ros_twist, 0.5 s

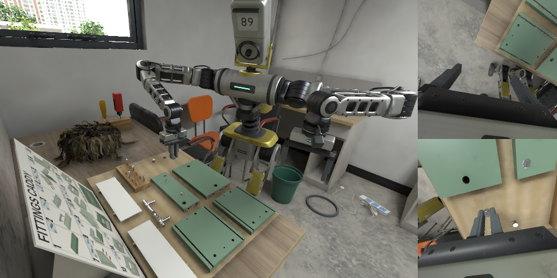R 343 -188 56, 0 0 -100, 97 -25 0, 13. L 330 330 191, 0 0 -100, 0 -100 0, 110. Base. Camera 949 366 533, -77 -47 -43, -55 83 6

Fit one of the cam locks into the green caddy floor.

right_twist: {linear: {x: -0.015, y: 0.143, z: -0.006}, angular: {x: 0.00, y: 0.00, z: 0.00}}
right_gripper: {position: 0.000}
left_twist: {linear: {x: 0.000, y: 0.000, z: 0.000}, angular: {x: 0.00, y: 0.00, z: 0.00}}
left_gripper: {position: 0.110}
cmd_vel: {linear: {x: 0.000, y: 0.000}, angular: {z: 0.000}}
